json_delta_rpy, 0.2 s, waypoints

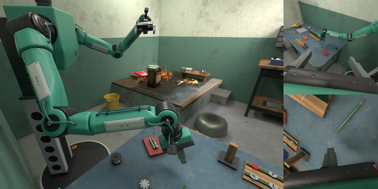R 634 -599 90, 36 -13 -93, -91 18 -38, 0. L 607 30 530, -20 -89 -41, -97 25 -7, 110. Camera 416 -930 527, 16 90 -41, 98 -18 0

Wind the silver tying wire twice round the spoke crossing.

{"right": {"position": {"x": -51.3, "y": -13.9, "z": -1.4}, "rotation": {"roll": 7.1, "pitch": 0.8, "yaw": -21.5}}, "left": {"position": {"x": -0.1, "y": 0.1, "z": 0.3}, "rotation": {"roll": -0.1, "pitch": -0.1, "yaw": 0.0}}}
